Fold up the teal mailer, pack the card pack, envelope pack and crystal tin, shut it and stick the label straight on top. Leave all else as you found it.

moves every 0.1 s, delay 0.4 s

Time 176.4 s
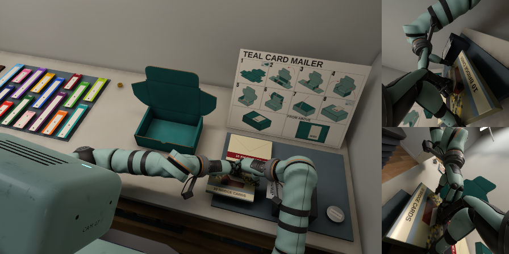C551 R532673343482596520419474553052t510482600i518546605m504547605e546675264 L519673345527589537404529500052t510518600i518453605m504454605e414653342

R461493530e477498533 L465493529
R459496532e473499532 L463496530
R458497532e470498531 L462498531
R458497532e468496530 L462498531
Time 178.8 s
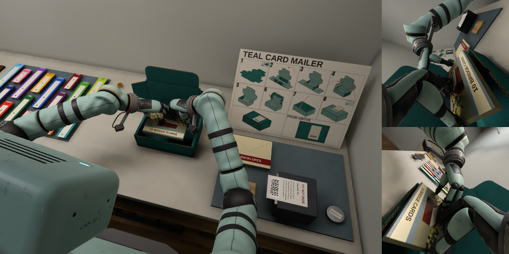C551 R479663393482596520419474553052t510482600i518545605m504547605e524657310 L467662395528589537405530500052t510518600i518453605m504454605e366635351

R499529499 L502530498
R498524499e498504497 L502524497
R499516499e504499499 L501516497
R503507498 L499507498
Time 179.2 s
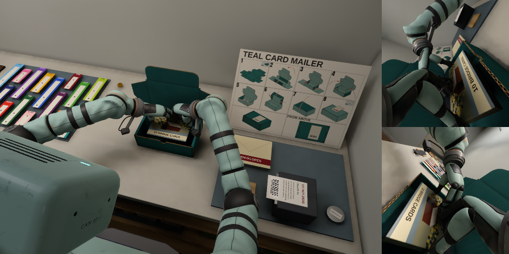C551 R480675396482596520419474553052t510482600i518545605m504547605e524659308 L468674398528589536405530500052t510518600i518453605m504454605e369641349

R507500497 L495501499
R509498497 L491499500
R509496497500500500500 L491496501
R506486497 L494486500
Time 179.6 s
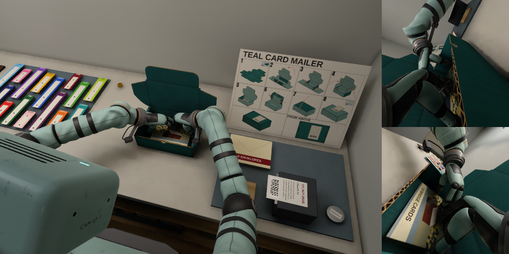C551 R481684395482596520419474553052t510482600i518546605m504547605e526660306 L468684398528589536405530500052t510518600i518453605m504454605e370645348

R502474498 L498473499
R500462496 L500462496
R502456494 L501456494
R512461492 L512461491
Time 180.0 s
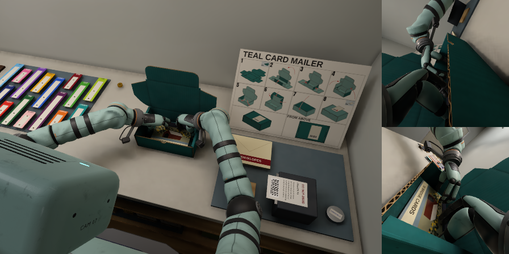C551 R484684395482596520420474553046t512489603i518547605m504547605e527660305 L465684398528589537405530500045t512511603i518453605m504453605e368644347

R525471490 L526471489
R543484487 L543484488
R556494485 L556494486
R562498485 L562497484
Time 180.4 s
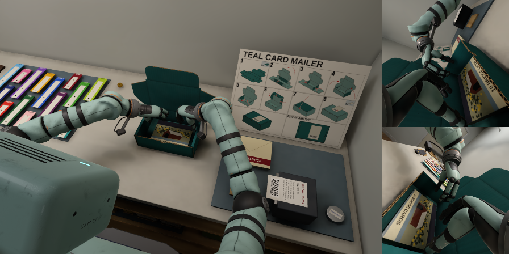C551 R485667393482596520420474553045t513489603i518547605m504547605e534654308 L465667397528589537405530500045t513511603i518453605m504453605e366635351

R562499485e526498481 L562498484
R561499484e523497482 L560498483
R561499484 L560498484
R561499485 L560498484
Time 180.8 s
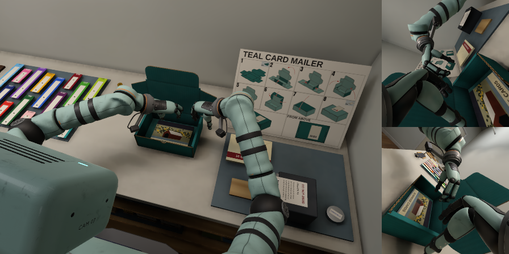C551 R505661387482596521420474553045t513489603i518547605m504547605e547652300 L485661391527589536404530500045t513511603i518453605m504453605e385635355

R560500485 L558498484
R556499485 L549498486
R550498487500501500500 L537499489
R532498491 L519499494
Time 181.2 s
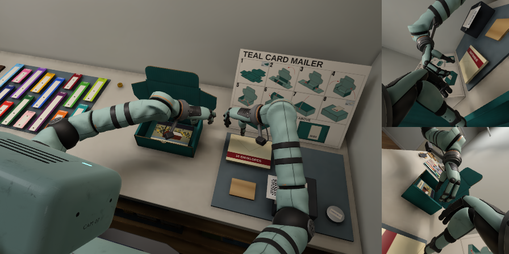C551 R532661379482596521420473553045t513489603i518547605m504547605e557650292 L512661384527589536404529500045t513511603i518453605m504453605e410635353

R514498495 L505498498
R504498498
hold
hold
